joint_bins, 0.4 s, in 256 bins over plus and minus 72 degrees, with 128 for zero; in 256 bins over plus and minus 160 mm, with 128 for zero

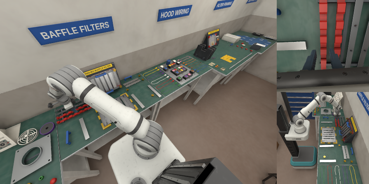R joints -32 53 80 0 48 117, 601 336 78, -1 -1 -100, 100 8 -1, 32. Torso joints 543. Base. Camera -12 108 769, 53 -36 -77, -56 -83 0

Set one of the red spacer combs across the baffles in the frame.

127 131 122 128 131 135 75 128 128 128 128
